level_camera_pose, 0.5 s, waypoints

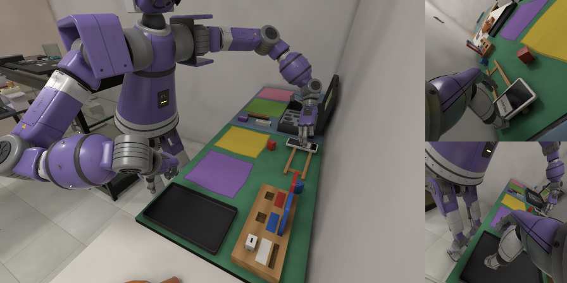R -163 433 442, -15 99 8, 47 -1 88, 64, tips 15 8 124, 24 86 126, 6 87 125, -10 41 66. L 409 491 759, 24 96 -14, 51 0 86, 76, tips 15 -1 125, 24 -92 126, 7 -92 126, -10 -40 66. Base. Camera 1351, -1 55 83, 100 2 0
R459608360485599508547499588064t500500500i500500500m500500500r500500500 L602623440524596486551500586076t500500500i500500500m500500500r500500500 B500500500

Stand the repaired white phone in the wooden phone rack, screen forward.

L603632440524596486551499586076i500501500
